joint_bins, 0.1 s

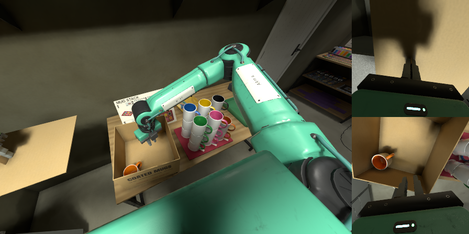R joints 98 22 -111 117 -92 71 72, 450 -29 286, 1 0 -100, 38 -92 1, 17. L joints 89 74 -90 95 90 -90 23, 557 514 358, -1 0 -100, 2 -100 0, 2. Torso joints 814. Base. Head -22 48. Camera 129 -27 803, 62 -25 -75, -37 -93 0

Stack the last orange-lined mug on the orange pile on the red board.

125 116 129 122 127 127 140 40 128 128 128 128 128 128 128 0 128 128 128 128 128 128
